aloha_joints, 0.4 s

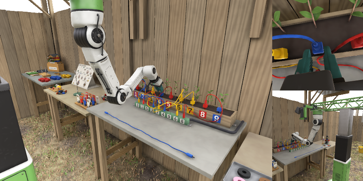R joints -4 18 -9 95 -5 -76 13, 939 33 137, 61 1 -79, 2 -100 -1, 24. Torso joints 571. Base. Camera -93 -712 538, 68 67 -30, 70 -72 -2
[-0.075, 0.320, -0.158, 1.658, -0.086, -1.327, 0.219, 0.26, 0.571, 0.000, 0.000, 0.000]

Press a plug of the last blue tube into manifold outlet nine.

[-0.088, 0.208, -0.161, 1.990, -0.115, -1.552, 0.203, 0.47, 0.571, 0.000, 0.000, 0.000]
